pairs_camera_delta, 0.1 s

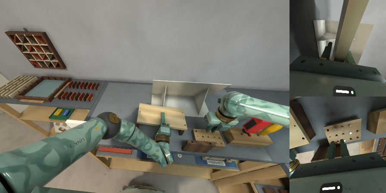R 337 171 531, 0 70 71, 100 6 -6, 17. L 98 118 609, 8 -71 70, 16 -68 -72, 36. Base. Head 5 46. Camera 627, 0 -70 -72

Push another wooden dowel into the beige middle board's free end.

R: position x=-5 y=+15 z=+16 rotation rx=+0.3 ry=-0.1 rz=+0.0 | base forward=+0 left=+0 turn_left=+0.0
